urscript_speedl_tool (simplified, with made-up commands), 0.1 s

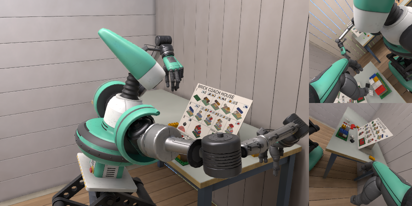R 408 534 943, -1 100 0, -9 0 100, 77, tips 15 1 124, 24 93 125, 6 92 125, -10 40 66, -22 39 59. L 71 323 1300, 2 100 1, -38 0 92, 51, tips 15 -14 125, 23 -81 126, 6 -80 126, -10 -40 66, -22 -39 59. Base. Camera 1426, 0 30 96, 100 1 0

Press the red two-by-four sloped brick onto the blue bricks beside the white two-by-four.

right: speedl(in_tool([0.000, 0.000, 0.000, 0.00, 0.00, 0.00]), a=5)
right: rq_move(51)
right: set_thumb([0.000, 0.000, 0.000])
right: set_index([0.000, 0.000, 0.000])
right: set_middle([0.000, 0.000, 0.000])
right: set_ring([0.000, 0.000, 0.000])
right: set_little([0.000, 0.000, 0.000])
left: speedl(in_tool([-0.018, -0.003, 0.226, 0.03, -0.10, 0.97]), a=5)
left: rq_move(37)
left: set_thumb([0.000, 0.056, 0.001])
left: set_index([0.000, -0.053, 0.001])
left: set_middle([0.000, -0.055, 0.001])
left: set_ring([0.000, 0.000, 0.000])
left: set_little([0.000, 0.000, 0.000])
set_base([0.000, 0.000, 0.00])
